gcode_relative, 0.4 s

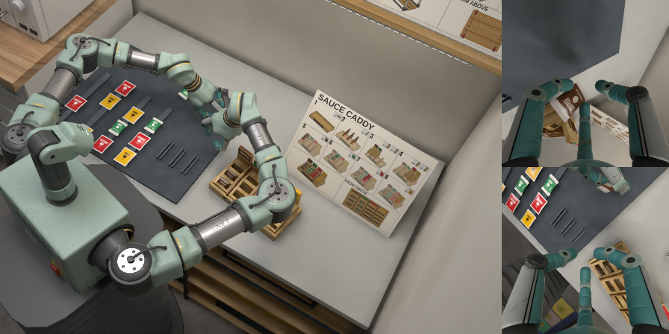R 526 29 201, -3 38 -93, 46 -82 -35, 29, tips 0 -22 147, 19 11 146, -20 11 146. L 651 147 104, 39 -38 -84, 86 46 20, 39, tips 0 25 146, 24 -15 147, -24 -15 147. Base. Camera -181 -671 1575, 43 34 -84, 71 -70 9

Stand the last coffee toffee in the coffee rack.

T1 G91 G1 X-1.2 Y8.3 Z8.1 A2.3 B2.5 C-6.1 S29.4
T2 G91 G1 X-63.5 Y-18.8 Z24.8 A-1.1 B23.1 C31.0 S23.3
T2 M100 (index) -0.9 0.9 -0.9
T2 M100 (middle) 1.1 2.3 -1.6
